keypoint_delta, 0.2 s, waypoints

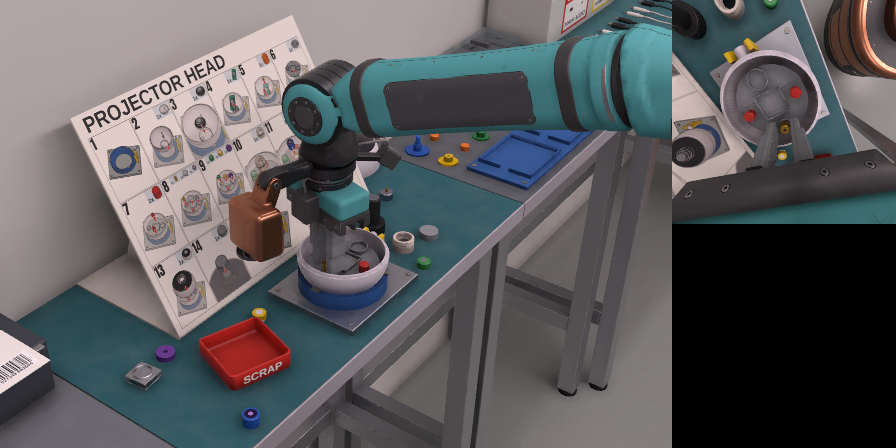R -7 735 1043, 0 100 0, 62 0 -79, 18. Camera 803, 0 55 84, 100 -1 0

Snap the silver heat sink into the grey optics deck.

R500494500501500501500500501
